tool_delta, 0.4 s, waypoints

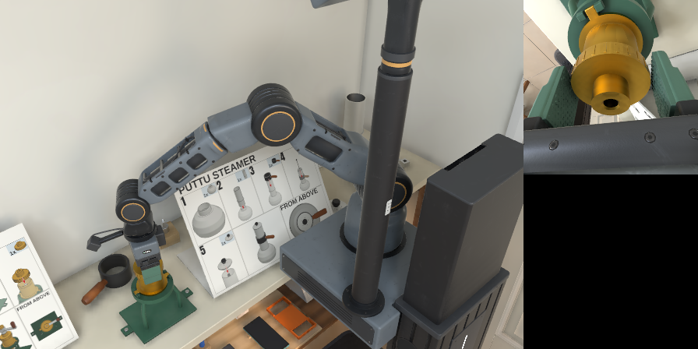R -279 875 834, 0 100 0, -41 0 91, 71. Base. Camera 1040, -1 60 80, 100 2 0

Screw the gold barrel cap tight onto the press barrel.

R500501501500500499507
